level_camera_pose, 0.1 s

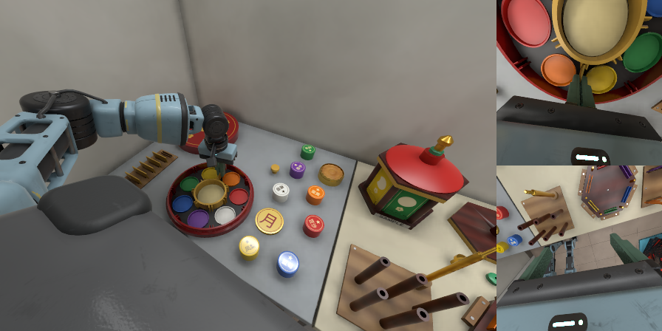R 401 258 -5, 0 100 1, 83 1 -56, 110. L -95 513 462, 0 100 0, -96 0 28, 2. Base. Head 34 46. Camera 540, 0 72 69, 100 0 0
R600564249500600501583501444110 L476628365500600500404500528002 B500500500 E500500

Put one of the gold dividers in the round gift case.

R600565249 L476628365500600501404500528015 E499500
